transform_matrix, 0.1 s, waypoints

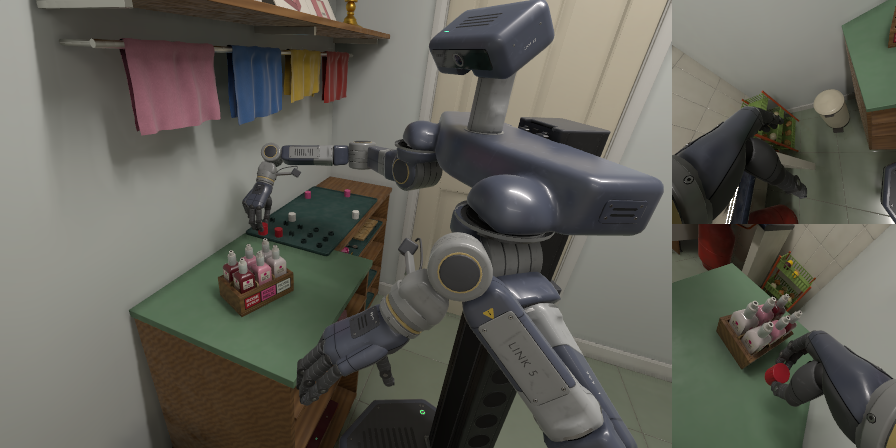R 519 -382 165, 0 0 -100, 39 92 0, 23, tips 15 26 124, 24 65 126, 7 64 125, -10 43 56, -22 42 51. L 293 293 264, 0 0 -100, -100 0 0, 96, tips 15 12 123, 21 -106 124, 4 -106 125, -13 -107 122, -28 -104 102. Base. Camera 343 619 678, -6 -89 -45, -100 5 4
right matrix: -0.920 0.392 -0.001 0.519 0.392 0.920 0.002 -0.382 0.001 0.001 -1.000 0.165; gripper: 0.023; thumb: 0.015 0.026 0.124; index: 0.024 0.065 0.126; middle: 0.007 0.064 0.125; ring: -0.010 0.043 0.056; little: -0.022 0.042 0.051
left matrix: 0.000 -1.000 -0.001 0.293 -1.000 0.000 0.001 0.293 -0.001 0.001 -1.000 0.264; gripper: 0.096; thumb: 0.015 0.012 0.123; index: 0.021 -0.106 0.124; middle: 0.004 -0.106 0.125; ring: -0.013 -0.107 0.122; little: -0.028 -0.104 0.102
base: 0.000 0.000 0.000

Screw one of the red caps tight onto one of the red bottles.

right matrix: -0.986 0.166 -0.002 0.537 0.166 0.986 0.002 -0.338 0.003 0.001 -1.000 0.185; gripper: 0.009; thumb: 0.018 0.051 0.116; index: 0.022 0.051 0.121; middle: 0.006 0.052 0.120; little: -0.021 0.041 0.051
left matrix: 0.000 -1.000 -0.003 0.293 -1.000 0.000 -0.002 0.293 0.002 0.003 -1.000 0.264
